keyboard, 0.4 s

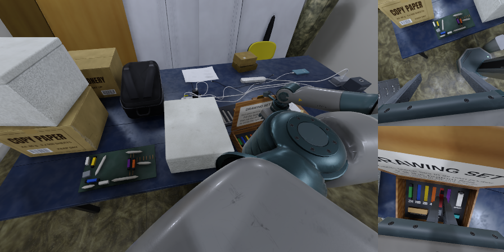R 409 625 460, -1 100 -1, 96 1 28, 11. L -521 335 -137, 1 95 30, 100 0 -1, 128. Base. Head -45 52. Camera 1449, 0 78 62, 100 0 0

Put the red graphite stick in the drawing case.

R> f1 x2
